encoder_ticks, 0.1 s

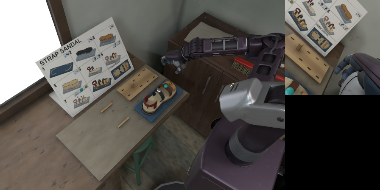R joints 60 97 -76 120 58 -46 47, 403 -401 165, 0 0 -100, 99 -15 0, 41, tips 13 2 98, 13 75 98, 6 37 63, -8 34 55, -18 33 50. Torso joints 733. Base. Camera 137 290 960, 30 -50 -81, -84 -54 3
2730,3152,1186,3410,2711,1528,2578,41,13,2,98,13,75,98,6,37,63,-8,34,55,-18,33,50,733,0,0,2048

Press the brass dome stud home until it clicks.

2747,3156,1229,3369,2802,1501,2488,41,13,2,98,13,75,98,6,37,62,-8,34,55,-18,33,50,733,0,0,2048
